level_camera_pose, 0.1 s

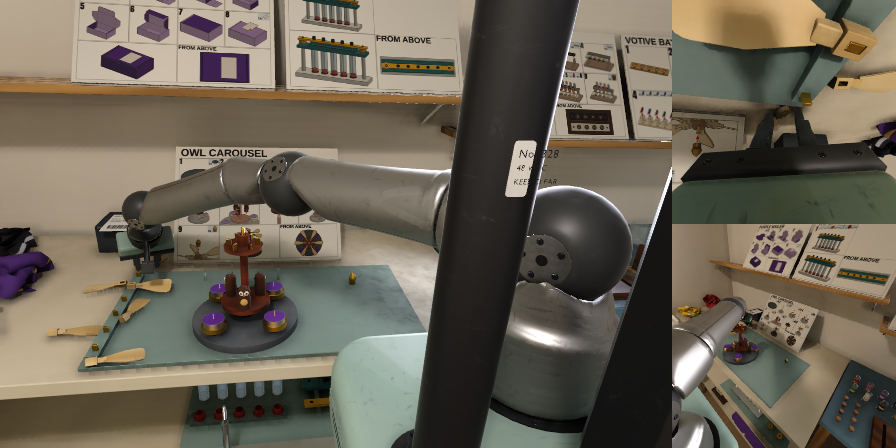R -430 474 906, -28 80 53, -88 0 -47, 30. Camera 1295, 1 36 93, 100 -4 0
R392618477472580553412500453030

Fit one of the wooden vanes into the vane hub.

R393620477472580553412500453030
